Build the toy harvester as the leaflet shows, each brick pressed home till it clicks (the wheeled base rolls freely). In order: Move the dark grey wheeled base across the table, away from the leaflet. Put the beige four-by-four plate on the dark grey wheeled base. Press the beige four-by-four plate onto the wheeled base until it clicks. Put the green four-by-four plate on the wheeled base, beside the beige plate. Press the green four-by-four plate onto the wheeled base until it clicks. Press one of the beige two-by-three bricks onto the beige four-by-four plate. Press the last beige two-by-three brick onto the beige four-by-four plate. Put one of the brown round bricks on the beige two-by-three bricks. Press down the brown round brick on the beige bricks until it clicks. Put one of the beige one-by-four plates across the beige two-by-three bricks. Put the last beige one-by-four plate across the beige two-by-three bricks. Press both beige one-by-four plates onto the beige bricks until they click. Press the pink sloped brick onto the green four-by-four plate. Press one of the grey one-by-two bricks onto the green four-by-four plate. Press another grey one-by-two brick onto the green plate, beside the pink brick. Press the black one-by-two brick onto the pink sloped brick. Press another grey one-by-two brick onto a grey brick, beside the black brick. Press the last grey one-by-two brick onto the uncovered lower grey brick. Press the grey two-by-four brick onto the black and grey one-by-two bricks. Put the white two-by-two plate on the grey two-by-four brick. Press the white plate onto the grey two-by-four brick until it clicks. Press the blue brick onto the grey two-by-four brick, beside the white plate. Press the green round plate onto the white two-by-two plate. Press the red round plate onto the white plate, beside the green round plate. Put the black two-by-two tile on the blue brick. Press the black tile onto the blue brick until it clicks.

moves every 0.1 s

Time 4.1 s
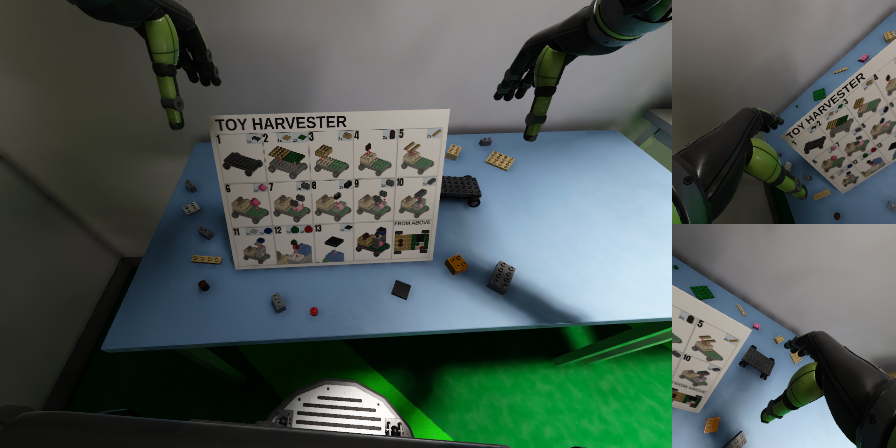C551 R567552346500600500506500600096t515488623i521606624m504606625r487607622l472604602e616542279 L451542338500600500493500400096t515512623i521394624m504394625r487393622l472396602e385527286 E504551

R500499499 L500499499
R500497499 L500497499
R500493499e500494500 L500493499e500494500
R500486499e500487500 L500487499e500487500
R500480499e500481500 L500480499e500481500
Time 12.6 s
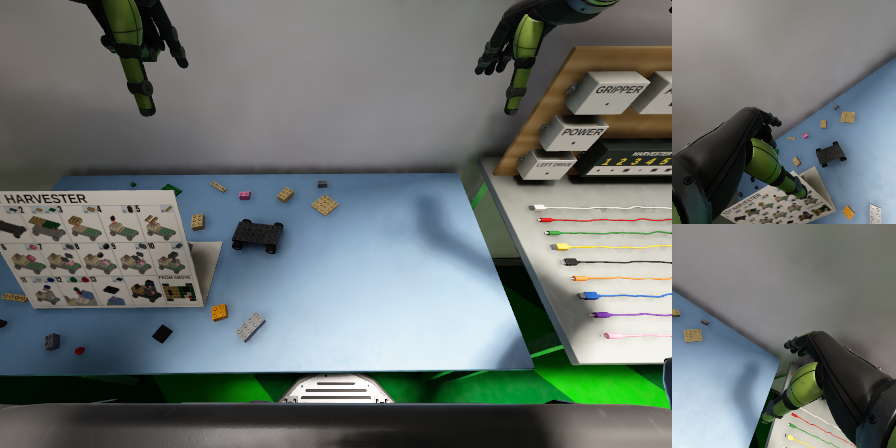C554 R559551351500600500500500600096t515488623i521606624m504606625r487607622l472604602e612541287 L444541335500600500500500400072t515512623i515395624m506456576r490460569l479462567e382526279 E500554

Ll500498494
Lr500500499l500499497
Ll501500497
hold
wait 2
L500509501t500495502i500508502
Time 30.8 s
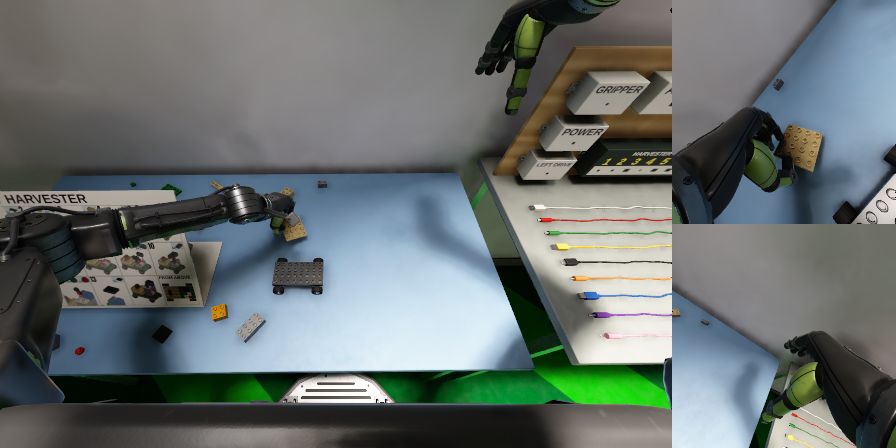C554 R559550350500600500500500600096t515488623i521606624m504606625r487607622l472604602e612541287 L462652357500600501463501407015t517475607i517434608m506456567r490458560l478459554e395577292 E500554

L498493448499526500500
L498493449499524500500t500490496i502510496m500500497r500499498
L498495453499519499500m500499498r499499498l500499499
L499499459499514499500
L500504472t501490496i502511496m500499499r500500498l500499499
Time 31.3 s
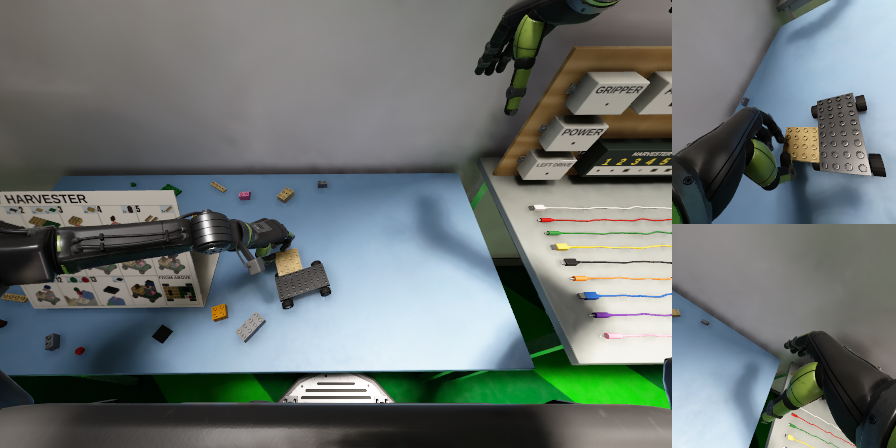C554 R559551351500600500499500600096t515488623i521606624m504606625r487607622l472604602e612541287 L461650333500600501431501428004t517467604i519442605m506455564r490457557l478459552e383571281 E500554

L500507484t501495499i500504499l500500499
L500505493500501500500t500503503i499500504m500501511r500503509l501503508
Lt500503503i500501504
L500499499500500500500t500501502m500501509
Lt500497500i501504500
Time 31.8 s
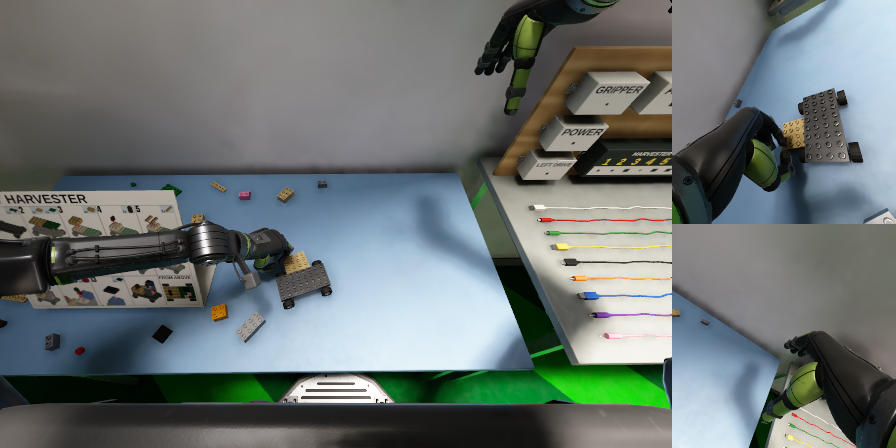C554 R559551351500600500499500600096t515488623i521606624m504606625r487607622l472604602e612541287 L461652329500600500429500430001t518467606i519445608m506456574r490460565l479461559e382572280 E500554

Lt500496500i500504500
Lt500495500
Ri499500500m500490500r500497501 Li500502500
Ri497500500m500466493r500476499l501488505 Lt500496500
Ri495500500m501445471r501442481l505457504 Lt500496500
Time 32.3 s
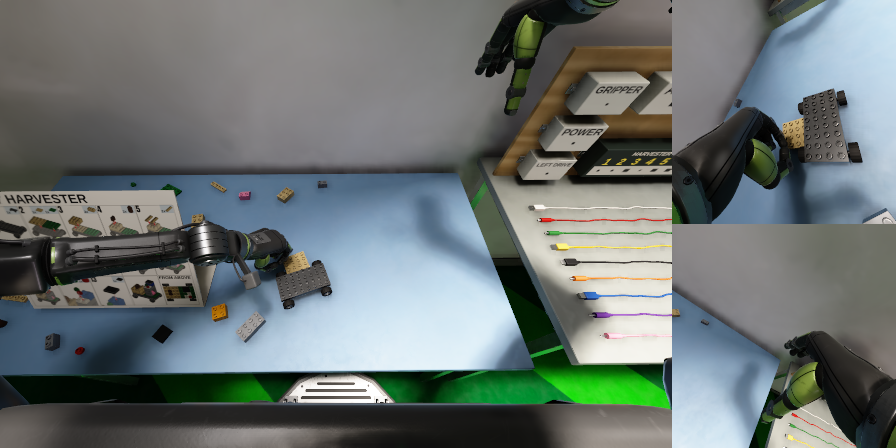C554 R559551351500600500500500600096t515488623i521606624m504601625r487605622l472604602e612541287 L461652329500600500429500429000t518461606i519448608m506457574r490460566l479461560e382572280 E500554

Ri495500500m502450457r502440455l507437481 Lt500498499
Rm502472461r502461450l505449456 Lt500497498i501505497m500500499r500500499l500499499
Rm501492479l503477457 Lt501493496i502508495m500500497r500500497l501500497
Rm501497492r501499488 Lt501491495i502510494l501500497
Rm500500494l500501491 Lt501491495m500500497r500500497l501499497
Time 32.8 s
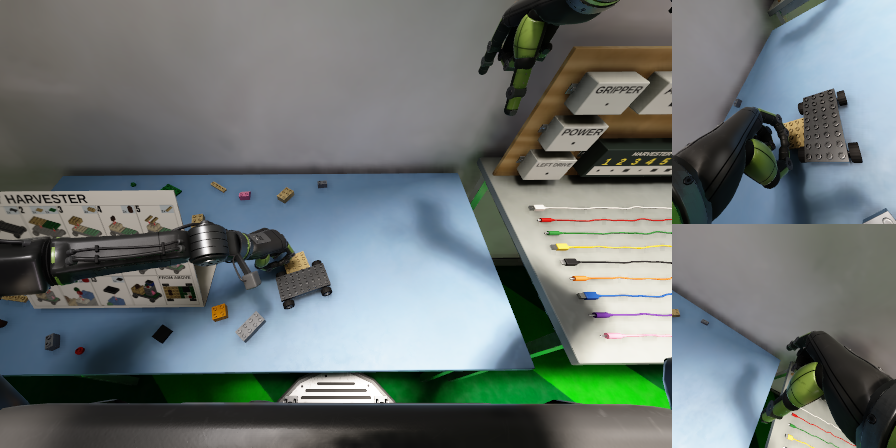C554 R559551351500600500500500600072t515488623i515605624m506544579r490540571l479538564e612541287 L461652329500600500429500429000t518460606i523450608m506456572r490460563l479461557e382572280 E500554

Rm500500496r501500498l500501497 Lt501492495i498507495m500500497r500500497l501499497
Rr500500498l500500498 Lt501498498i500502498m500500497
Rr500500496l501500499 Lt501500499i501500499m500500497r500500497l500500498
Lm500500497r500499498l500499498
L499496499l500499499
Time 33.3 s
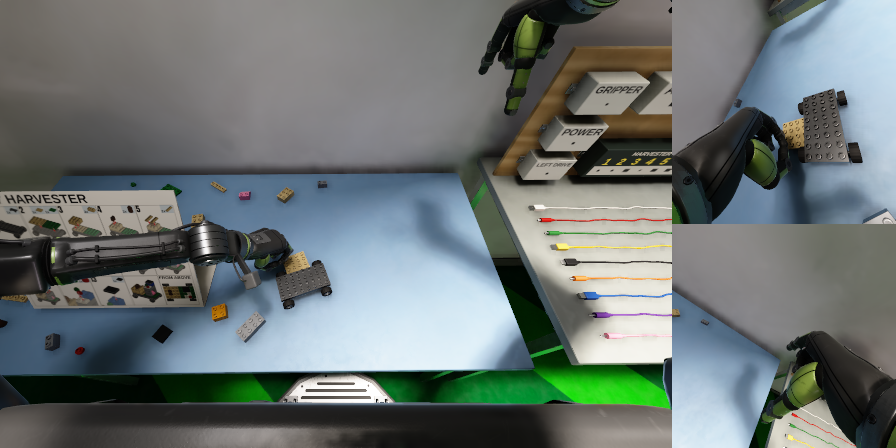C554 R559551351500600500500500600072t515488623i515605624m506544575r490540567l479539560e612541287 L461652329500600500429500429000t517460605i520449608m506456567r490460559l479460554e382572280 E500554

L497486499i500501499m500499500r500498500
L493474499500499500500m500500501r500499501l500500501
L485461499500496500500
L479454498500494500500m500500501
L474451498500493500500
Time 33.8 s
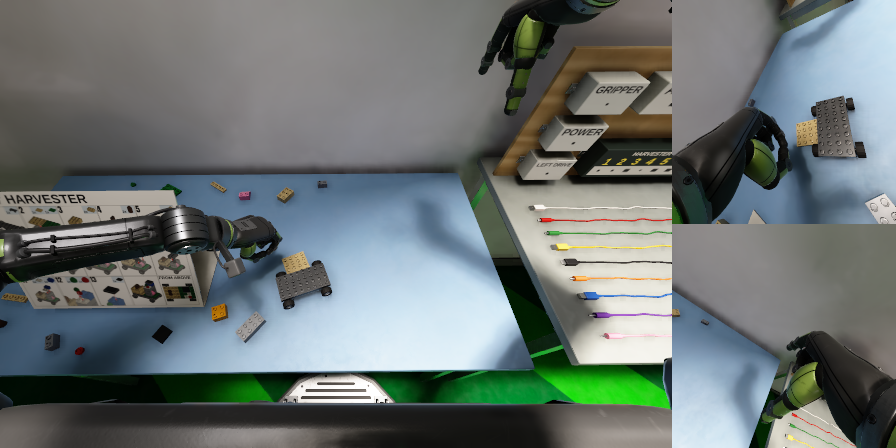C554 R559551351500600500499500600072t515488623i515605624m506544575r490540566l479539560e612541287 L455636328500600501433501426000t517460605i520449607m506456567r490459560l478459554e376564274 E500554

L472452497500491500500
L471452498500490500500
L471452498499489500500
L471452498499489500500
L471452498499488500500
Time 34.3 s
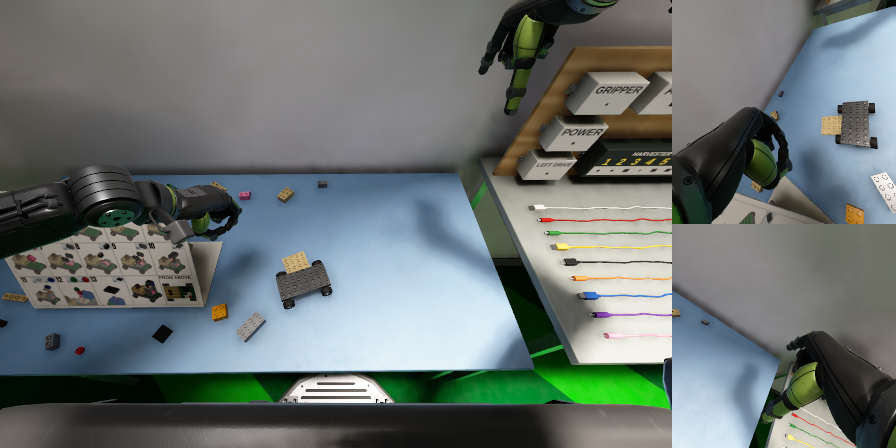C554 R559551351500600500500500600072t515488623i515605624m506544575r490540566l479539560e612541287 L440611327500600501448501415000t517460605i520449607m506456568r490459560l478459554e368553258 E500554

L471452498500488500500
L471452499500488500500i500502499
L471452498499489501500
L471451498499489501500
L471451499500489500500
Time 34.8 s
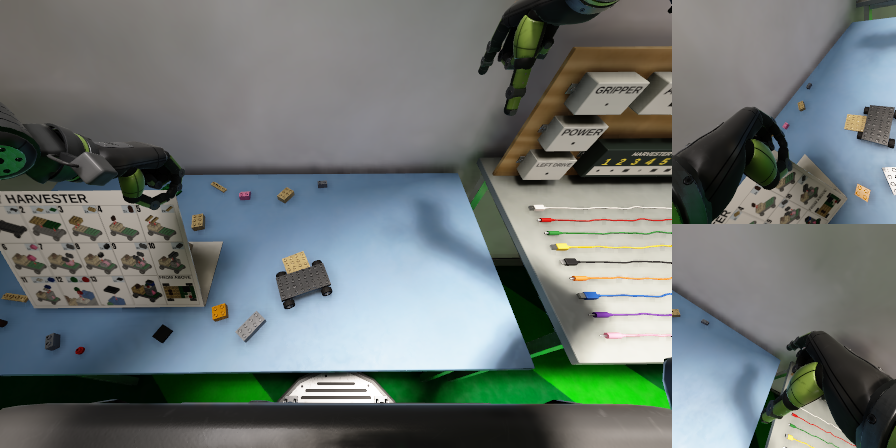C554 R559551351500600500500500600072t515488623i515605624m506544575r490540566l479539560e612541287 L424585326500600500467500405000t517460605i520449607m506456568r490459560l478459554e365549247 E500554

L471452499500490500500
L472455498499492501500
L475459498499493501500
L481467499500495500500
L487476499500497500500
